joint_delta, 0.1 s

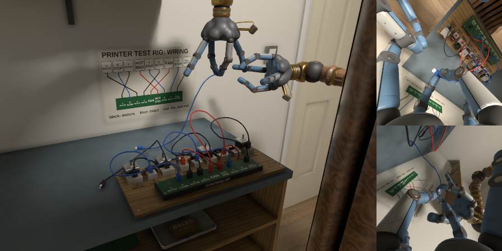R joints 95 45 -98 102 133 -62 -87, 600 -255 266, 33 95 0, 0 0 100, 24, tips 0 -22 179, 146 0 157, 0 22 179, -146 0 157. L joints 5 83 -87 88 83 -92 82, 627 -165 277, 0 0 -100, -100 0 0, 5, tips 0 12 178, 117 0 177, 0 -13 178, -129 0 171. Torso joints 484. Base. Camera -176 386 451, 82 -44 -37, -47 -88 1

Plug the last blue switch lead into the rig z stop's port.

R475489495512481538511499t500500499m500500500r500500500 L500499499501499501501495t500484489i501500500m500525484r499500499 T501 B500500500
